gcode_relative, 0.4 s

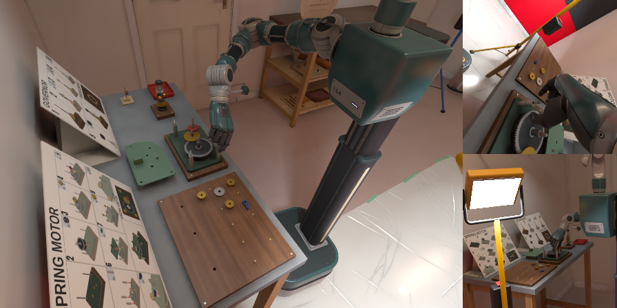R 431 -135 89, 31 3 -95, -5 100 1, 26, tips 15 18 124, 15 75 125, 7 44 76, -10 40 66, -21 39 59. Base. Camera 658 471 671, -30 -65 -70, -93 36 7

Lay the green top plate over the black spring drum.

G91 G1 X35.3 Y-6.2 Z23.1 A-1.4 B2.7 C-11.5 S26.9
M100 (middle) -1.0 0.1 -0.8
